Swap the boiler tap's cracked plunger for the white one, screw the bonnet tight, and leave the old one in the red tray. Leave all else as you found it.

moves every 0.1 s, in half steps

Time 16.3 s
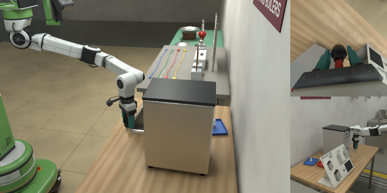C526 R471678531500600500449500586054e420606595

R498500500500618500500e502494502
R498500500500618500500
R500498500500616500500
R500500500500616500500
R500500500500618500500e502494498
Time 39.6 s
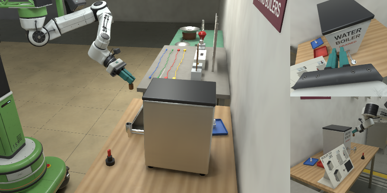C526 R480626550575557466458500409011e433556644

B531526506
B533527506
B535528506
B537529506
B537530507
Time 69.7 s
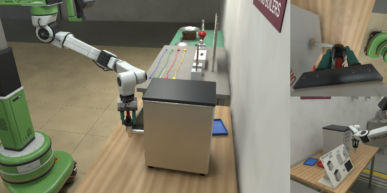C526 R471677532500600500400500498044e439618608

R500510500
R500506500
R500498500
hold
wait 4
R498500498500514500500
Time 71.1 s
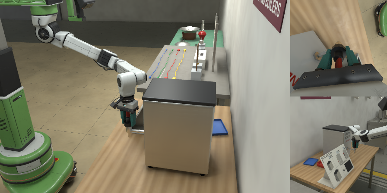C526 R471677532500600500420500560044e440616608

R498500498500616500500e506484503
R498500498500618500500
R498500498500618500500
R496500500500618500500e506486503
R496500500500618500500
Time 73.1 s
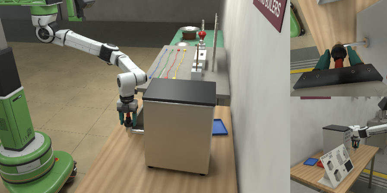C526 R471678532500600500599500489054e443608609

R500500500500384500500e498508498
R500498500500382500500
R500498500500382500500
R498500500500382500500e496510499
R498500500500384500500
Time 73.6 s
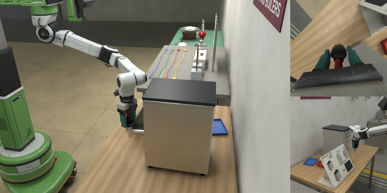C526 R471678532500600500556500583054e442611609

R500498500500384500500
R500500500500382500500e496510499
R500500500500382500500
R500498500500384500500
R498500500498384500500e496514500
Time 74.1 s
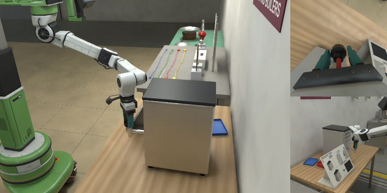C526 R471677532500600500462500593054e440614608

R498500500500384500500
R500498500500382500500
R500500498500382500500e494512497
R500500500500390500460
R500500500500428500460
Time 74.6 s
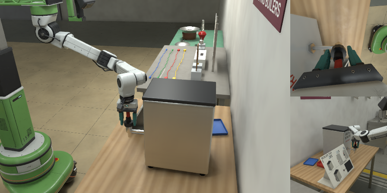C526 R471678532500600500400500505054e439618608

R500500500500468500460
hold
R500498502500506500460
R498498502500548500490
R498498500500592500490e507486505
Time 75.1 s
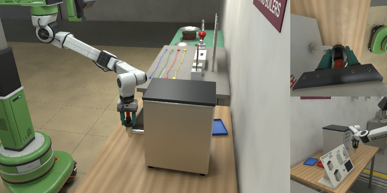C526 R471678532500600500402500521044e439618608

R498498500500614500490
R498498500500620500500
R498498500500618500500e507484505
R498498500500618500500
R500498500500618500500
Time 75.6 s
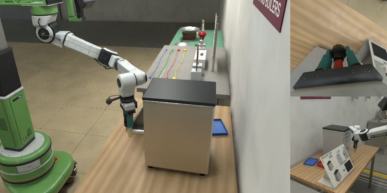C526 R471678532500600500473500596044e441614608

R500498500500618500500e506484503
R500498500500616500500
R500498500500616500500
R500498500500618500500e504486501
R498498500500618500500
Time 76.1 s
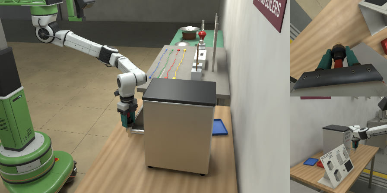C526 R471678532500600500573500569044e442611609

R498498500500616500500
R498498500500618500500e504488501
R498498500500618500500
R498498500500618500500
R498498500500616500500e504488500
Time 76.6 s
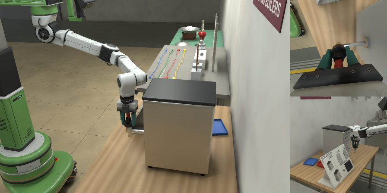C526 R471678532500600500595500467044e443608609

R498498500500610500510
R498498500500574500500
R498498500500532500500
R498498500500508500500
hold
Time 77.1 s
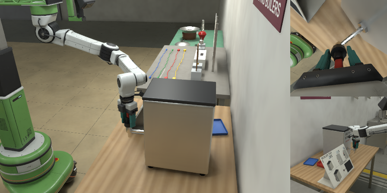C526 R471678532500600500571500429054e443607609

R500498500500500500500
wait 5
R500500502
hold
hold
R500500500
hold
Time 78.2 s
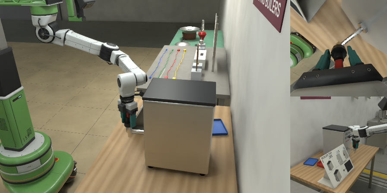C526 R471678532500600500571500429054e443607609

R500500500500492500500
R500500500500452500500
R500498500500408500500e498506502
R498498500500388500500
R500498500500384500500e498504502
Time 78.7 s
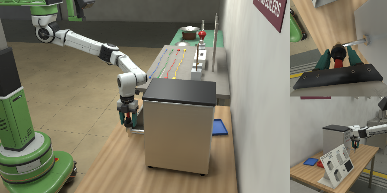C526 R471678532500600500598500478054e443608609

R500500500500382500500
R500498500500382500500
R498500500500382500500e496512500
R498500500500384500500
R500500500500384500500e498508498
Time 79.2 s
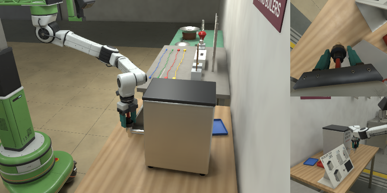C526 R471678532500600500565500576054e442611609

R500500500500382500500
R500498500500382500500
R498498500500384500500e496510499
R500500500500384500500
R500498500500384500500
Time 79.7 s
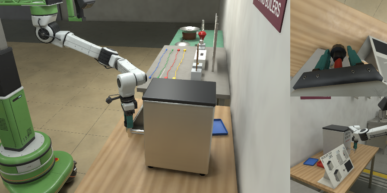C526 R471678532500600500473500596054e441614609

R498500500500382500500e494512501
R498500500498382500500
R500500500500384500500
R500500500500390500460e494512497
R500498498500428500460
